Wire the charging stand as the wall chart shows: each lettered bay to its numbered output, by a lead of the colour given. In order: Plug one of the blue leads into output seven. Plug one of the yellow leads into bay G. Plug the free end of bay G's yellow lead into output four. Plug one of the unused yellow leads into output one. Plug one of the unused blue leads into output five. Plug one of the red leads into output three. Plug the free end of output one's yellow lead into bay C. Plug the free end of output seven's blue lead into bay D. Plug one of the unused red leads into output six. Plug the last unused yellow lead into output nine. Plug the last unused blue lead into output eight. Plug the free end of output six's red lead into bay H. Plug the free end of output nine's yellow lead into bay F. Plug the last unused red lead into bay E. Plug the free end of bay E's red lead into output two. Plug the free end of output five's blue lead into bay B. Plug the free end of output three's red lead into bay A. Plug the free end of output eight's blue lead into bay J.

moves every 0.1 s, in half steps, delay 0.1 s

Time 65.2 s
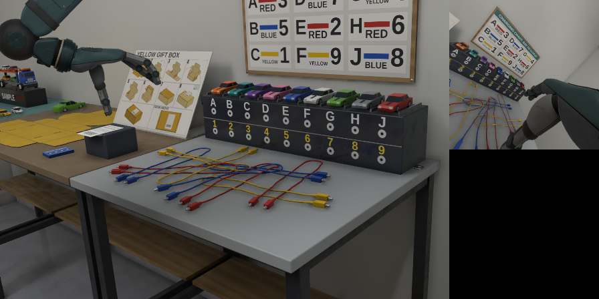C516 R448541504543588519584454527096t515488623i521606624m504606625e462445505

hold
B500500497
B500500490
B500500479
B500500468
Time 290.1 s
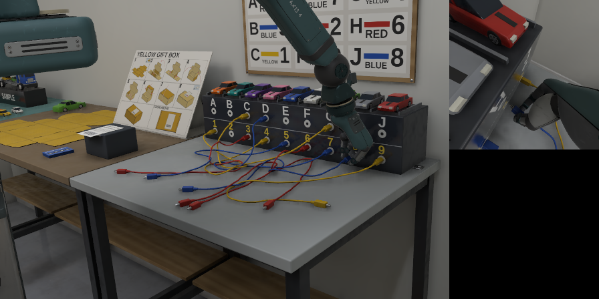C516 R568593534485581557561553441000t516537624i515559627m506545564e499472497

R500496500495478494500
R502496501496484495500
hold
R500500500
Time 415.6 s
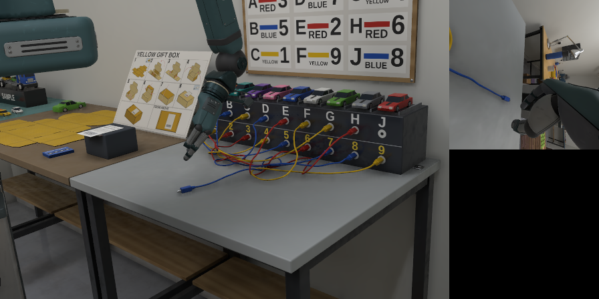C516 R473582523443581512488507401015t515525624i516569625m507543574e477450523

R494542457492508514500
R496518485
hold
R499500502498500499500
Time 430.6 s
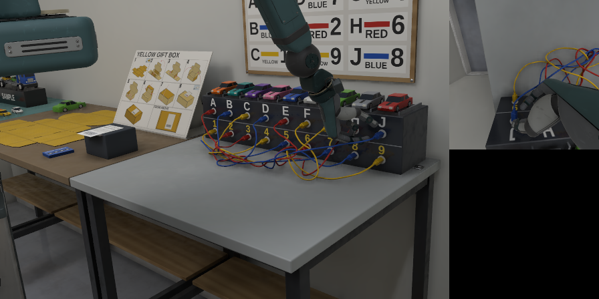C516 R576574524593535511463590522014t515526624i515567625m506544572e496454498

R446472438524546514500m500500501
R453464438524550514500i500499500
R458458438523552516500
R461452441523552516500
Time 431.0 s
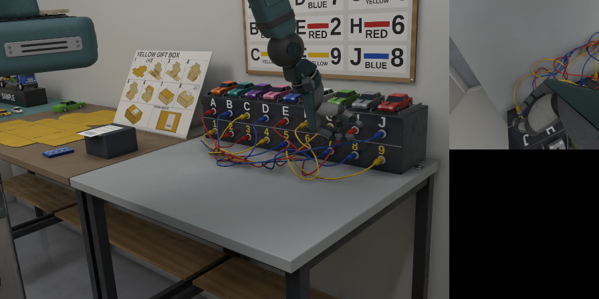C516 R564569511589544489466582547011t515528624i515566626m506543574e493441493

R461452441522552513500
R460462438521548512500
R462474439516540509500
R477488459510524507500
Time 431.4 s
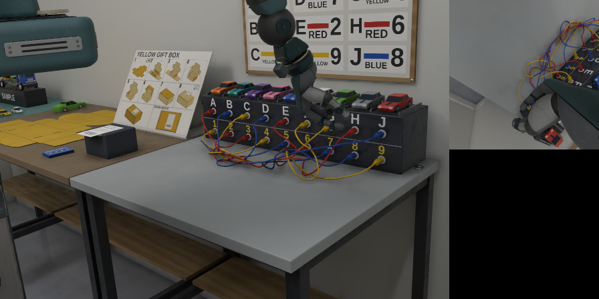C516 R555560499576556467480569569011t515528624i515566626m506543574e489429487

R492496484503510502500
hold
R501500498
hold
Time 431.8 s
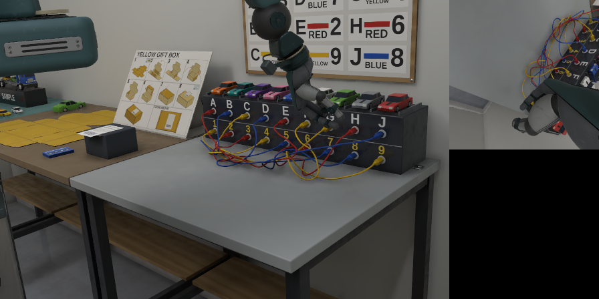C516 R552559494571559461486566574011t515528624i515566626m506543574e487426485

hold
hold
hold
hold
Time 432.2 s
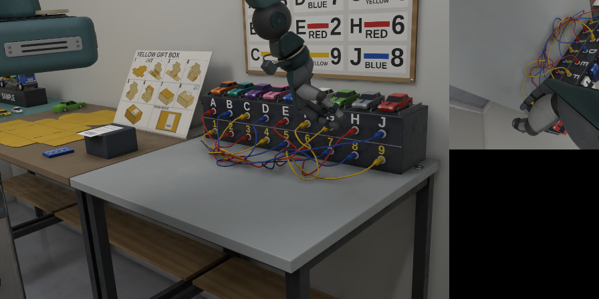C516 R552559493571559461486566574011t515528624i515566626m506543574e488426485

hold
hold
hold
hold
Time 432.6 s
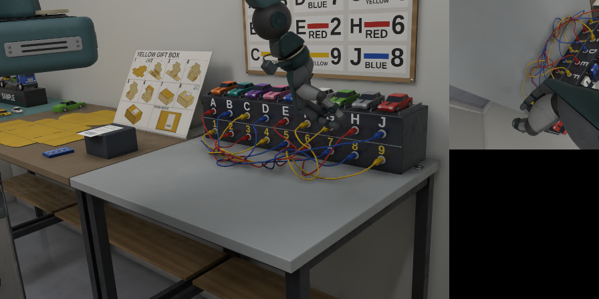C516 R552559493571559461486566574011t515528624i515566626m506543574e488426485

hold
hold
hold
hold
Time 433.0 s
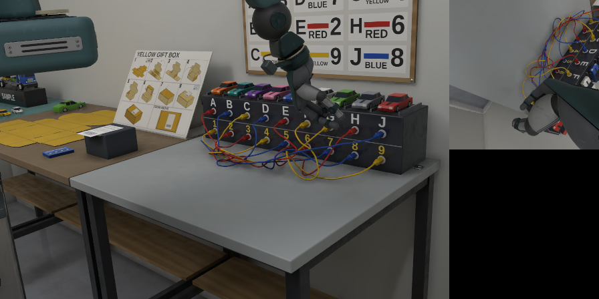C516 R552559493571559461486566574011t515528624i515566626m506543574e488426485

done
